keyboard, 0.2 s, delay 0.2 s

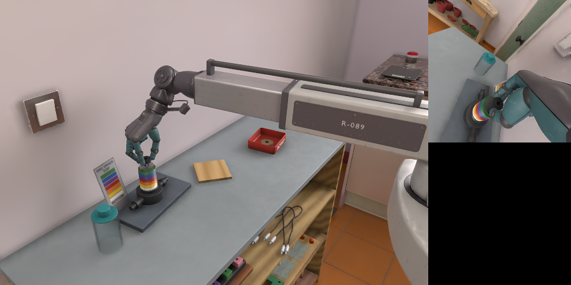R -198 521 850, 1 100 1, -76 1 -65, 21, tips 15 26 122, 24 62 123, 6 63 123, -8 29 64, -17 31 57. Base. Camera 1535, 0 48 87, 100 1 0

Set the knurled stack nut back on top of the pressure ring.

> f2 w1 e11 x15
